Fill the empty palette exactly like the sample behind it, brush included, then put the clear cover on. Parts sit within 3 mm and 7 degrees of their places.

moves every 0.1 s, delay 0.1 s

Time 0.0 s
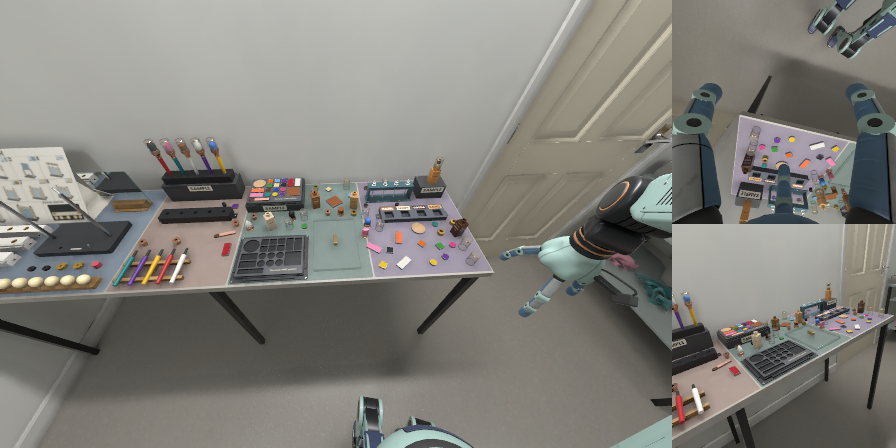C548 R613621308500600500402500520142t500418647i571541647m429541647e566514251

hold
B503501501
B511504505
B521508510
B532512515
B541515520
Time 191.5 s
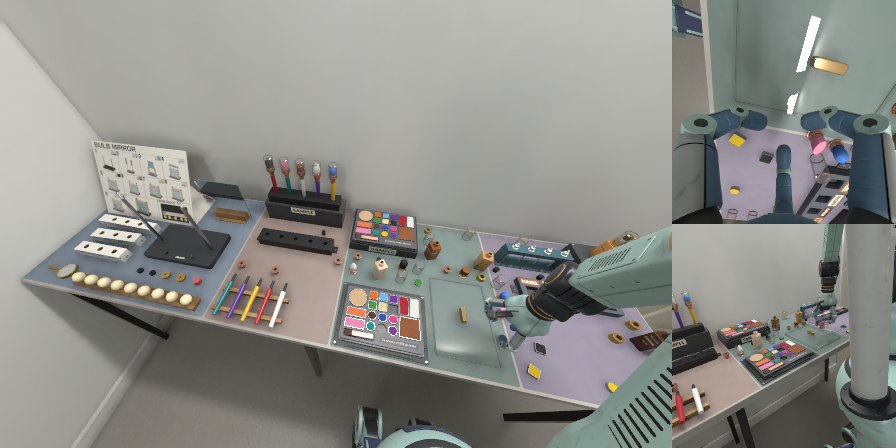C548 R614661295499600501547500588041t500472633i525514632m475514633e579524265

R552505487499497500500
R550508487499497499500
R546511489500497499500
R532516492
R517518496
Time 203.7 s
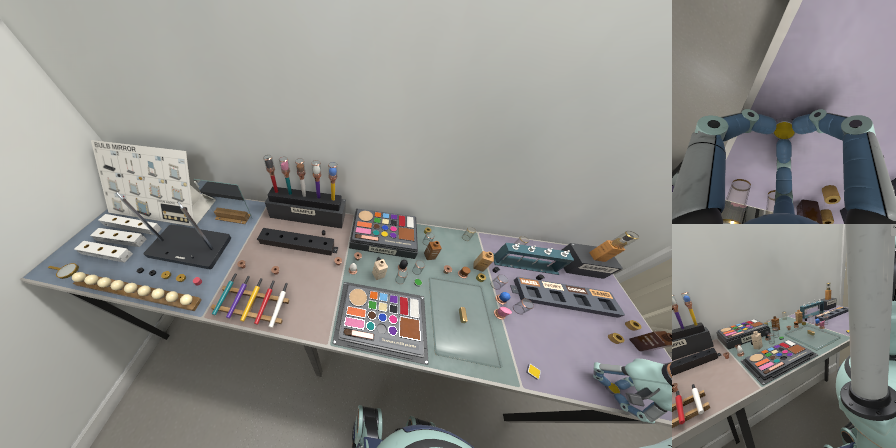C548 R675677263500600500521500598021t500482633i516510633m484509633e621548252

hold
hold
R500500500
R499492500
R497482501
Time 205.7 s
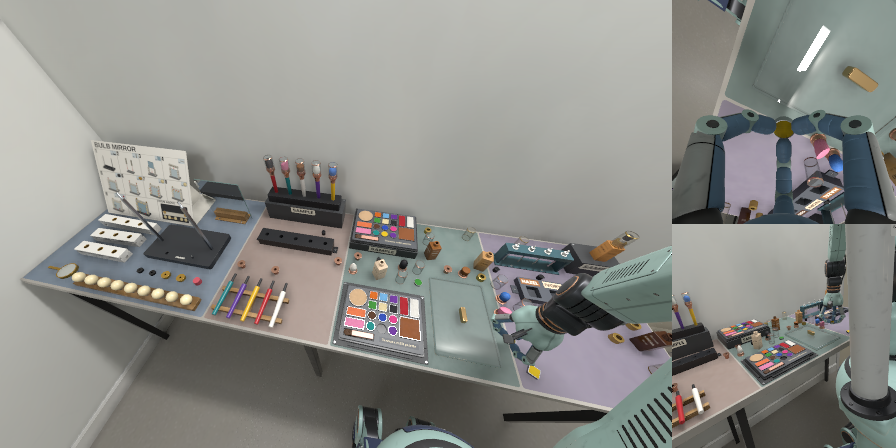C548 R610661290501600500521500598020t500482633i515509632m485509632e579522262

R447499511
R447500509t500503498i496496498
R447500508
R448500507
R447500506
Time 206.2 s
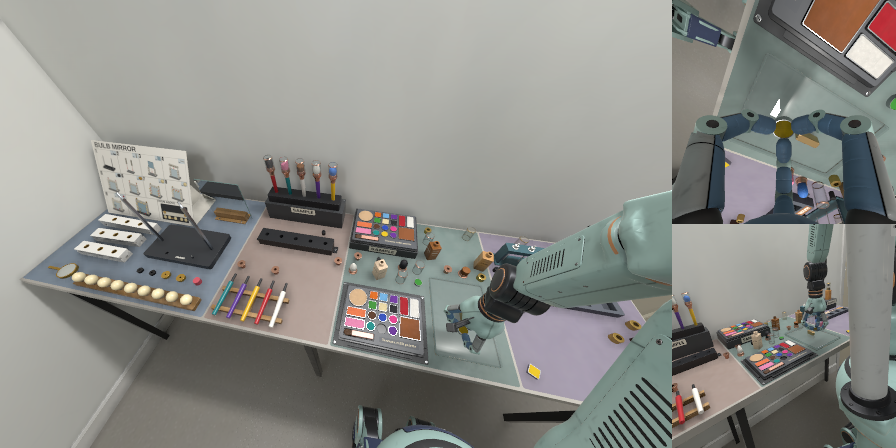C548 R582661296501600500521500598020t500481633i516509633m485509632e565519264

R447500506
R447501505
R447503504
R447506504
R449510504
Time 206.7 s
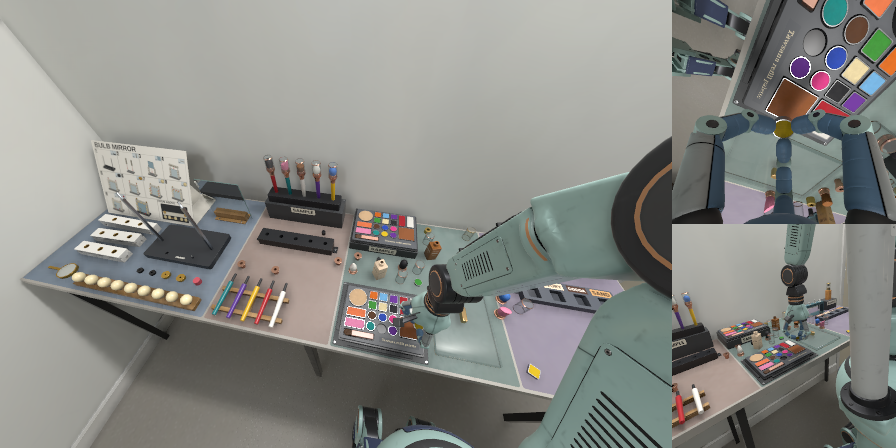C548 R552662299501600500521500598020t500481633i516508633m485509632e552519266

R454513504
R469517503
R485519502
R495513501
hold
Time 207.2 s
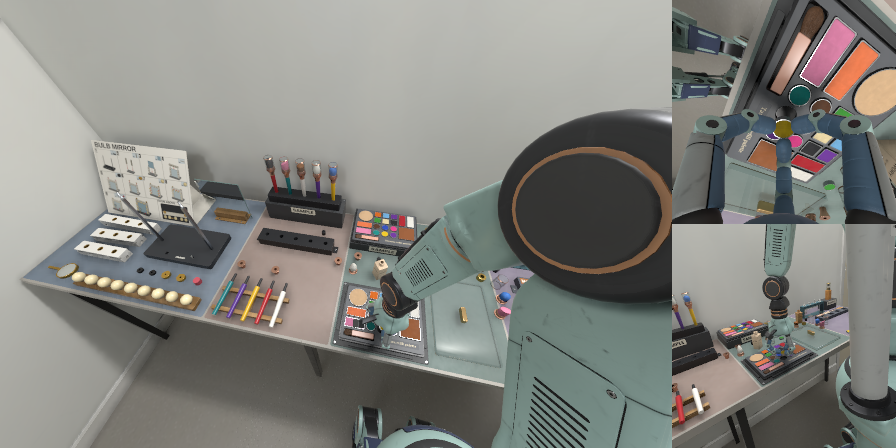C548 R533669301500600500521500598020t500481633i516508633m485509632e542524275

R500500500500500500500
hold
hold
hold
hold
R501504501
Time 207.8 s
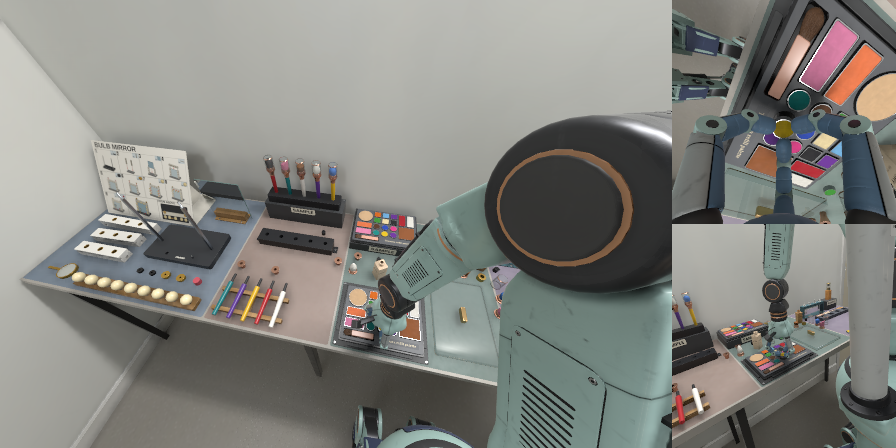C549 R532670301500600500521500598020t500481633i516508633m485509632e542525276

R501507502
R501508501i496496496m503497499
R500507500
R500504500
hold
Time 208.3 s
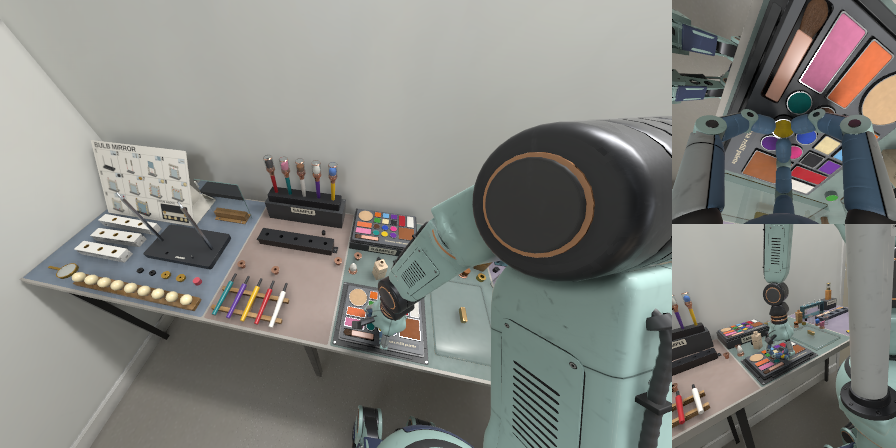C549 R532673301500600500521500598020t500481633i516508632m485508632e541527279

hold
hold
Rt500502499i497499499m501499499
Rt500500499i499500500m501500500
Rt500498500i502501500m498501500
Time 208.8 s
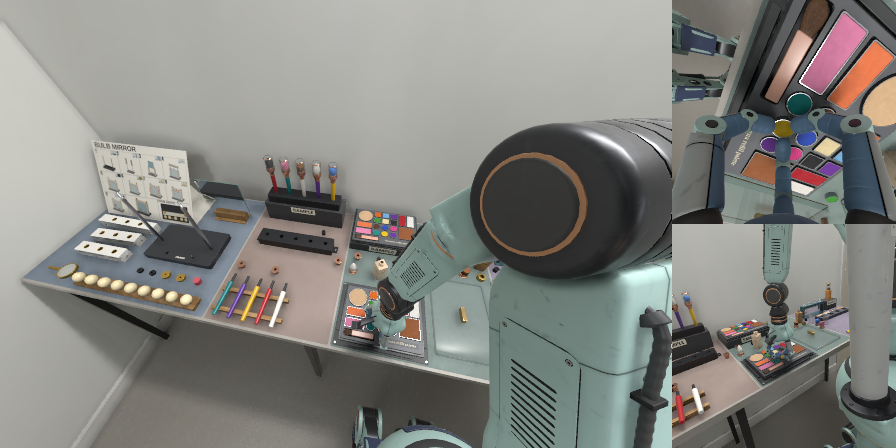C548 R532674301500600500521500598020t500481633i516507632m485508633e541528279

Rt500495500i504502500m496502500
Rt500490500i509506500m490506500
Rt500490500i509506500m490507500
Ri507505500
hold
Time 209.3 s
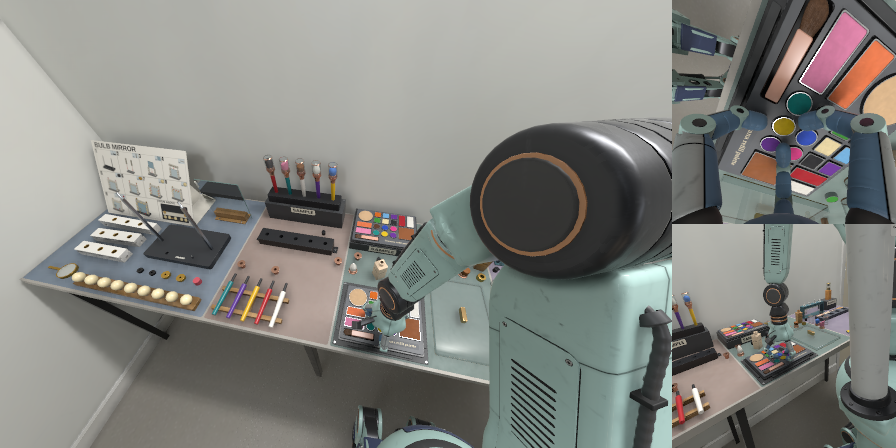C548 R532674301500600500521500598041t500470633i524513632m476513633e541528279

Ri501502500
R500499500
R500494500t500501500
R501487500
R509480501500498500500
R523477503500494500500
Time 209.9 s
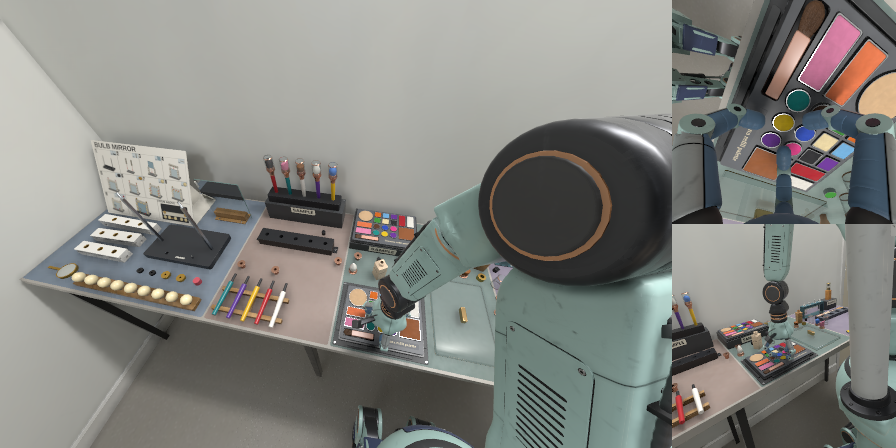C549 R533671301500600500521500598045t500469633i526515632m474515633e542526276

R536480505500492500500
R544486506500490500500
R547492507500488500500
R549496508500488499500
R550498508499487499500
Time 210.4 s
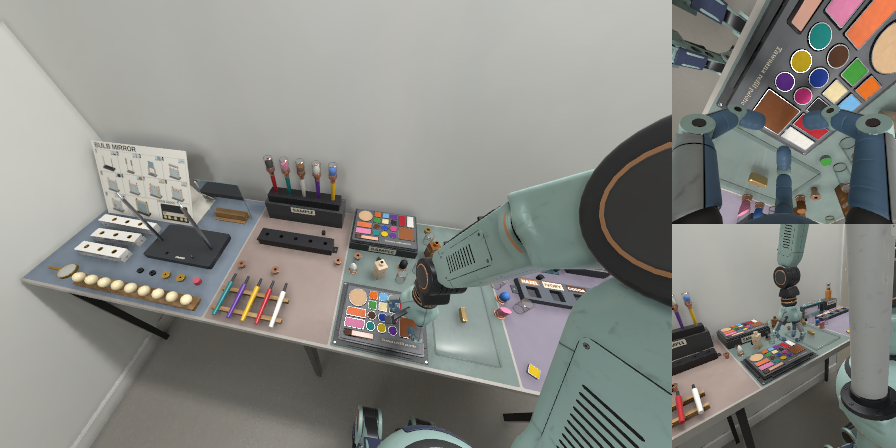C548 R552662304499600501505499600045t500470633i526515632m474515633e553520268

R549500507499487499500
R549501507500488499500
R549502507501488499500
R548504507500488499500
R545506507500490499500
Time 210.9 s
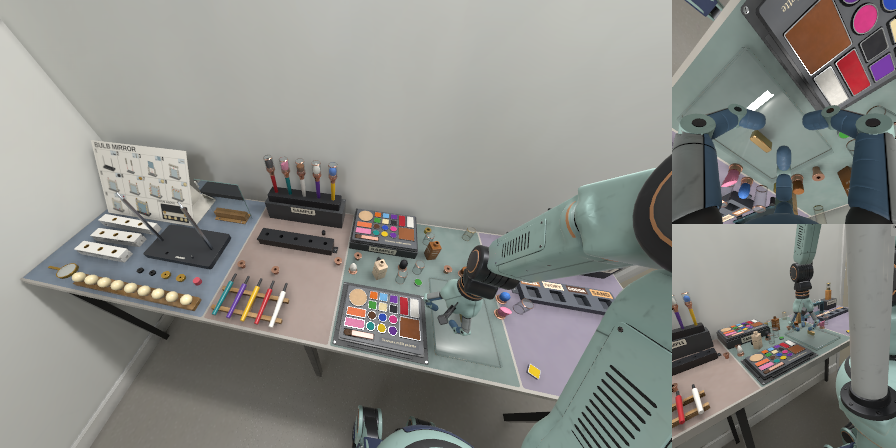C548 R579661307499600500482499598045t500470633i526515632m474515633e565522269

R537509506500492499500
R523511503500495499500
R512510502
R504505501
hold
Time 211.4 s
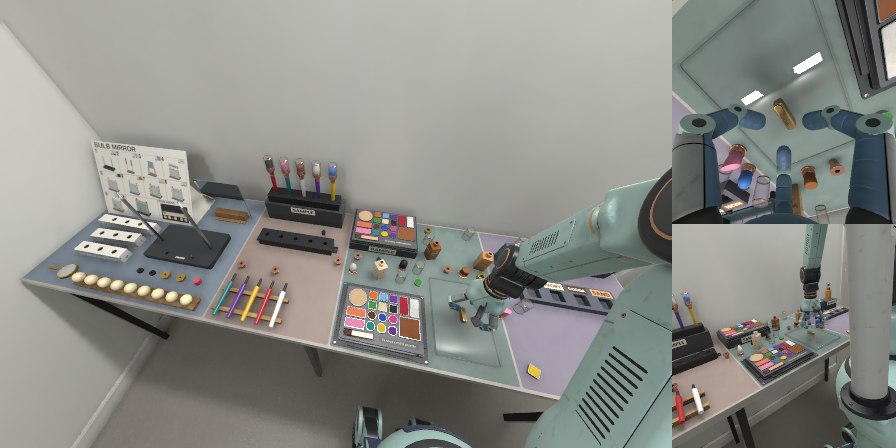C548 R596666309500600500469500595045t500470633i526515632m474515633e574527274

hold
R500509499500499500500
R500518498500498500500
R500520499
R500516500
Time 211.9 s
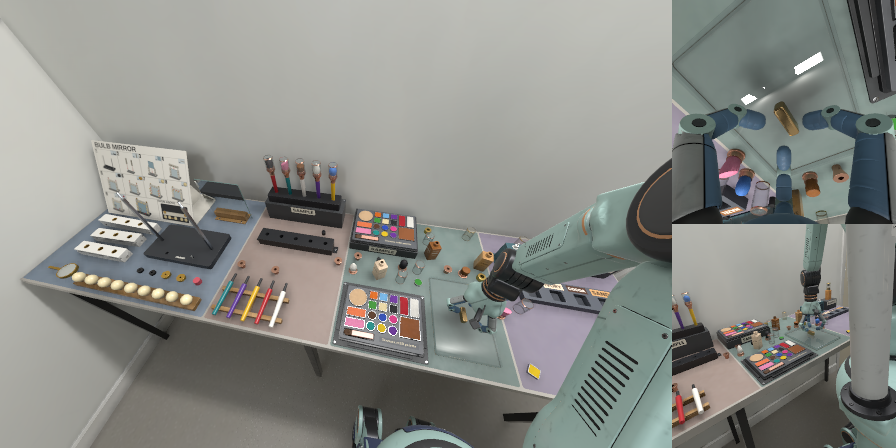C548 R596670309500600500468500595045t500470633i526515632m474515633e576530276

R499509499
hold
R500500500
hold
hold
hold
